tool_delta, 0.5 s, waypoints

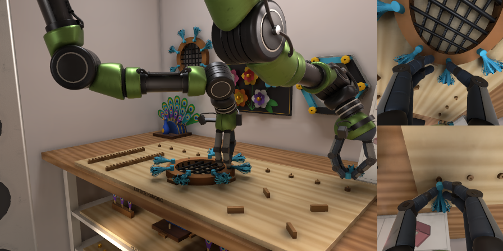R 400 250 726, -3 100 2, -74 -3 67, 6, tips 0 -11 145, 12 12 147, -12 11 147. L 103 241 826, -1 100 -2, 43 3 90, 22, tips 0 20 145, 12 -19 147, -12 -19 147. Base. Camera 1048, 0 17 99, 100 2 0

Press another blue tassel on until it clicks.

R500500500500500499494t500509496i500491496m500494498 L501499518501501500501t500500500i500500500m500500500 B500499500
